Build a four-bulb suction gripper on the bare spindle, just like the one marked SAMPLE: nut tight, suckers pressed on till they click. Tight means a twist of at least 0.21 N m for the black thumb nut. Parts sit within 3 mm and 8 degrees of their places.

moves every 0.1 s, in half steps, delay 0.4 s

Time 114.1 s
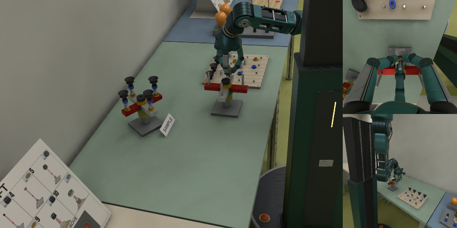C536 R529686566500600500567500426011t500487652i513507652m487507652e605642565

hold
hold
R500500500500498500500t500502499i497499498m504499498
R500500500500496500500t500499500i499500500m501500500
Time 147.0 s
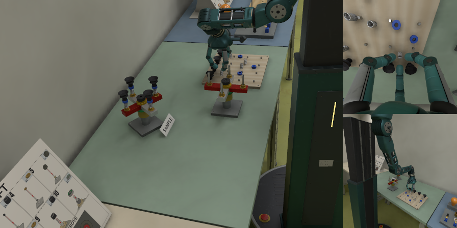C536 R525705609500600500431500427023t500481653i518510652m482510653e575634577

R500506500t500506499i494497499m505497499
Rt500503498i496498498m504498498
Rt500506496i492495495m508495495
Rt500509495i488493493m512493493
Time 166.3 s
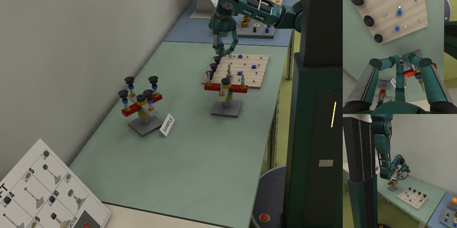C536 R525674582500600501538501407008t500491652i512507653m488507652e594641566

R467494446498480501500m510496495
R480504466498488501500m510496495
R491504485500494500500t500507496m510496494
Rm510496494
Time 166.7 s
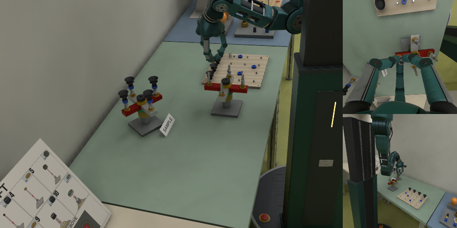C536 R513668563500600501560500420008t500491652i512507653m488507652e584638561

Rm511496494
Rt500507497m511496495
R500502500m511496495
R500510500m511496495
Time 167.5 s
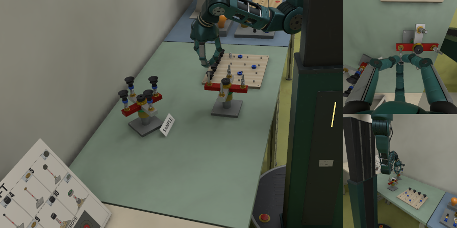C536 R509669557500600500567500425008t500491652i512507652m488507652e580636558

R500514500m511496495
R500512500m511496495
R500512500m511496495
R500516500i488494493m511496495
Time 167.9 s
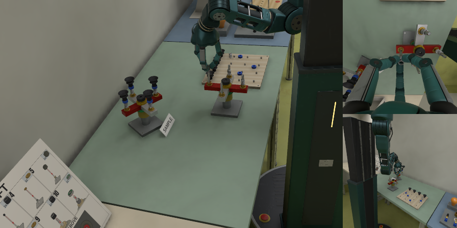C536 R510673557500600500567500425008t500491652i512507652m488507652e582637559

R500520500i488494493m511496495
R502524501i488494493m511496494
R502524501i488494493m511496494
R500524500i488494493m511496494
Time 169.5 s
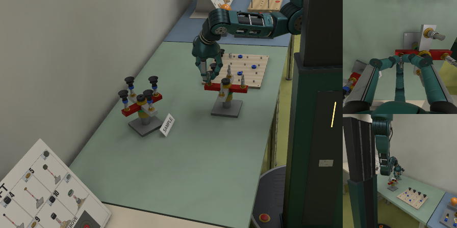C536 R510685557500600500567500425008t500491652i512507652m488507652e584638559

R502482501t500498500i502501500m498501500
R501464502t500493500i505503500m495503500
R502440509500502500500t500488500i508504500m492505500
R505426520500508500500t500490500i505503500m494503500
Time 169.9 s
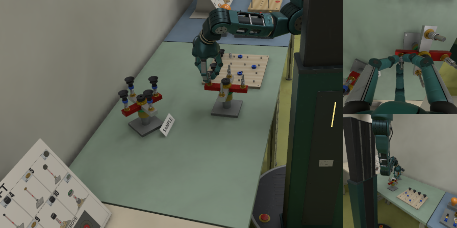C536 R509684557500600500569500428012t500489652i514508652m486508652e585638559

R514430547500516500500m498501500
R523444576498524499500
R531466595498530499500
R532484604501534498500
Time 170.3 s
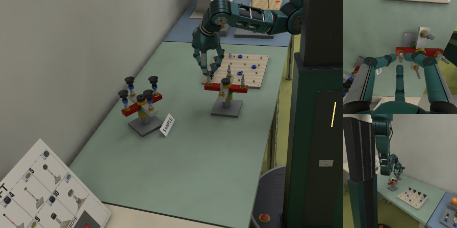C536 R510675558500600500569500428027t500480652i519511652m480511652e584638560

R534500606502536499500
R532510606502534499500
R532518604500534500500
R531522601500534500500
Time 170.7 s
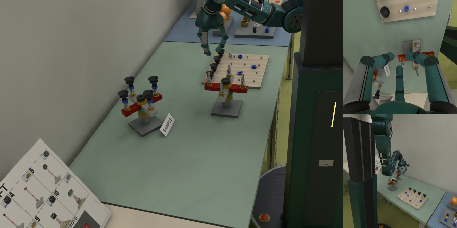C536 R515665575499600499554500416031t500476652i521512652m480512652e583638563

R531528601502534499500
R532534599502532499500
R532540599502532501500
R530544597502532501500
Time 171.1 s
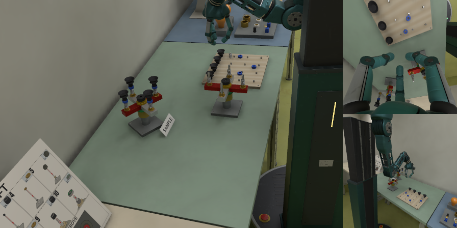C536 R523667597500600499531499405030t500476652i521512652m480512652e586639570

R529550595502530501500
R528556590502530501500
R525564585502528501500
R523570576502526499500
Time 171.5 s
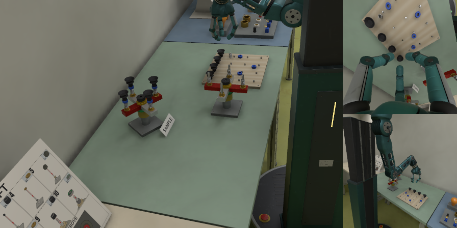C536 R530675618500600499507499400030t500476652i521512652m480512652e588639575

R518574558502520501500
R512572542502514501500
R506560522
R500542506
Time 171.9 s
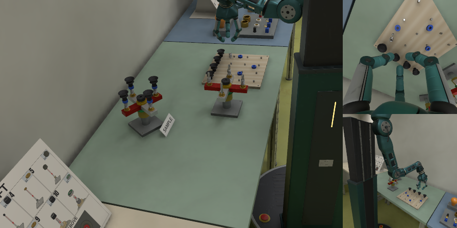C536 R536688637500600499486499401030t500476652i521512652m480512652e588638581

R500522500
hold
hold
hold
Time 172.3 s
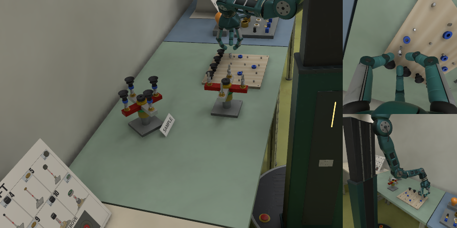C536 R539701645500600499477499403030t500476652i521512652m480512652e586636586

R499512498t500505500i496498500m504498500
R499522498
R498526499t500505500i496498500m504498500
R500526500t500505500i496497500m504498500
R500520500t500505500i496497500m504498500
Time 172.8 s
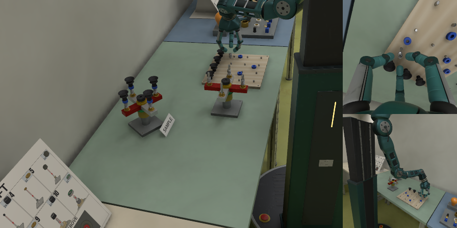C536 R539703645500600500478500403030t500476652i521512652m480512652e585636586

R500512500t500505500i496497500m504498500
R500506500t500505500i495497500m504498500
Rt500505500i495497500m504498500
Rt500501499i498499499m501499499
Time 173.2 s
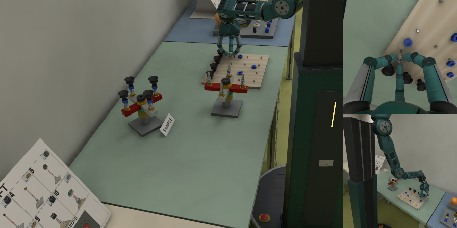C536 R539708644500600500478500403020t500483653i516509653m484509652e585636587

Rt500504497i494497496m506497496
Rt500507496i490495494m510494494
Rt500509496i489494494m511494494
R500496500t500508496
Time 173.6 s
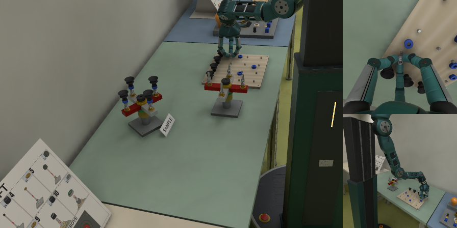C536 R539710644500600500478500403011t500488653i512507653m487507653e584635587

R500482500i489494494
R499464496
R495446478500492500500
R493434457500482500500
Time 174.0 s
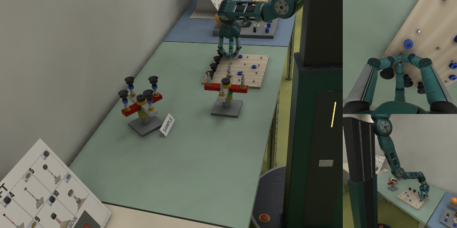C536 R539710644500600500478500403009t500489652i511507652m488507652e584635587

R491432433500474500500
R488436414500466500500
R484446403500462500500
R484452398498460499500
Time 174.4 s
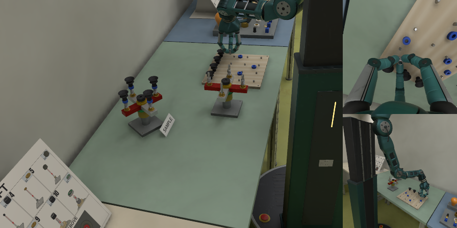C536 R538703643500600500480500402008t500489652i511507652m488507652e586637585

R482458396498458499500
R483462394498458499500
R483466392498456499500
R483468392498456499500
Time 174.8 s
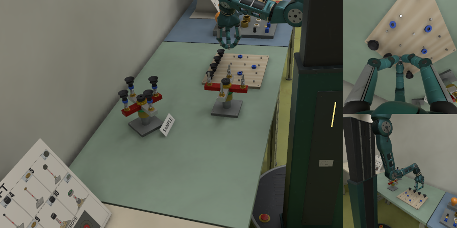C536 R535690626499600501502501400008t500489652i511507652m488507652e593640576

R484470390498458499500
R482472390498458499500
R482474390498456499500
R481476392498456499500
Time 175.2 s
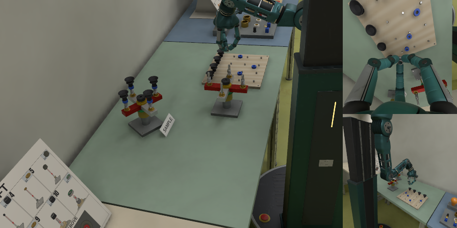C536 R531681604500600501532501405008t500489652i511507652m488507652e598641569

R482476390498456499500
R482478388498456499500
R482480388498456499500
R482482390498456499500
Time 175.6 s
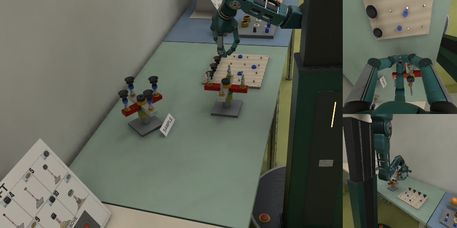C536 R527675581500600501560501420008t500489652i511507652m488507652e599642566

R484484398498460499500t500506497i488495494m511494494
R486490413498464499500i488495494m511494494
R490498437498474499500i489495494m511494494
R494506461498486499500i489495494m511494494
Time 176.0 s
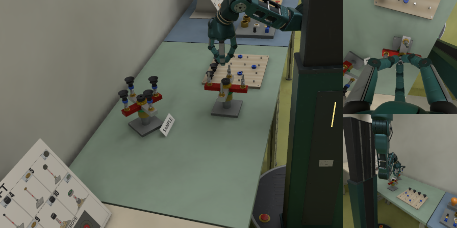C536 R523670558500600501582500443008t500489652i511507652m488507652e596641562

R498506483498494501500i489495494m511494494
R499502496i489495494m511494494
Ri489495494m511494494
R500500500500500500500i489495494m511494494
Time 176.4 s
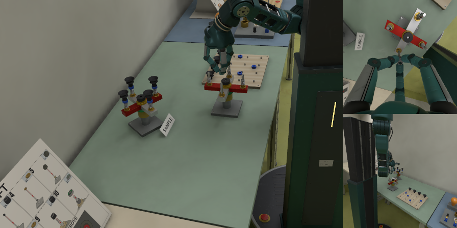C536 R520668539500600501594500466008t500489652i511506652m488507652e590640557

Ri489495494m511494494
R500508500i489495494m511494494
R499516502i489495494m511494494
R501522502i489495494m511494494
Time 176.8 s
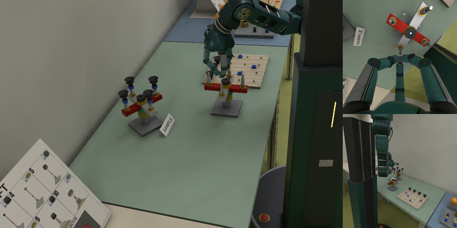C536 R520669537500600500595500469008t500489652i511506652m488507652e590640557

R501522502i489495494m511494494
R500518500i488495494m511494494
R498512499i488495494m511494494
R500512500i488495494m511494494
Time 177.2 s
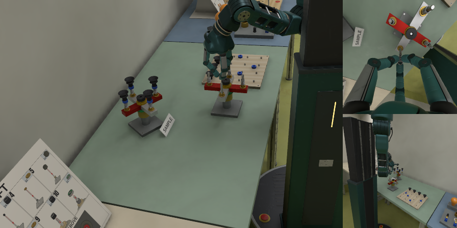C536 R519671537500600500595500469008t500489652i511506652m488507652e591640557

R500512500i488495494m511494494
R500516500i488496494m511494494
R502520501i488496494m511494494
R502524501i488496494m511494494
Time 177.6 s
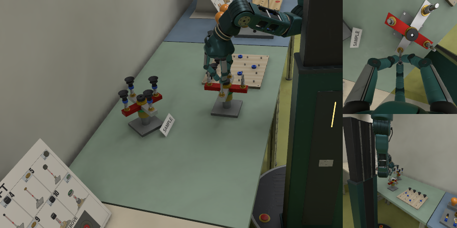C536 R520675537500600500595500469008t500489652i511506652m488507652e592640557

R500524500i488496494m511494494
R500524500i488496494
R500524500i488496494
R500518500i488496494
